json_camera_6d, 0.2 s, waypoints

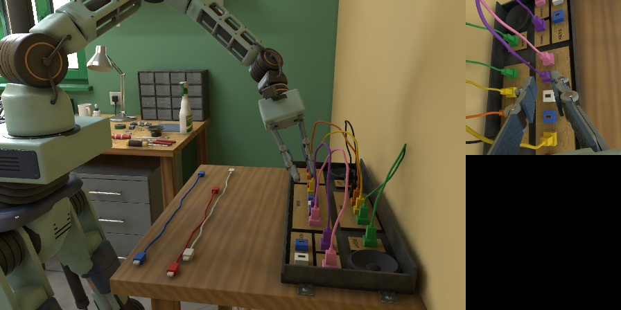R 153 32 839, 26 89 -37, -96 29 4, 24. Base. Camera 384, -1 -96 -29
{"arm": {"position": [0.153, 0.032, 0.839], "rotation": [-0.143, -0.342, -0.929, -0.956, 0.290, 0.040], "gripper": 0.024}, "base": [0.000, 0.000, 0.000]}

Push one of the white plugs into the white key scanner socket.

{"arm": {"position": [0.113, 0.022, 0.843], "rotation": [-0.042, -0.349, -0.936, -0.935, 0.343, -0.086], "gripper": 0.024}, "base": [0.000, 0.000, 0.000]}
